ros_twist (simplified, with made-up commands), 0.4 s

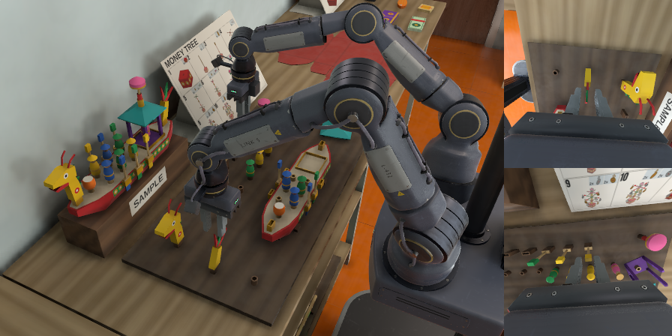R 636 -135 920, 0 0 -100, -1 -100 0, 22. L 487 301 929, 0 0 -100, 100 0 0, 25. Base. Camera 81 943 1746, 33 -68 -65, -90 -44 0

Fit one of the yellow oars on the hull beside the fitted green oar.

right_twist: {linear: {x: 0.000, y: -0.003, z: -0.067}, angular: {x: 0.00, y: 0.00, z: 0.00}}
right_gripper: {position: 0.022}
left_twist: {linear: {x: 0.000, y: 0.000, z: 0.000}, angular: {x: 0.00, y: 0.00, z: 0.00}}
left_gripper: {position: 0.025}
cmd_vel: {linear: {x: 0.000, y: 0.000}, angular: {z: 0.000}}
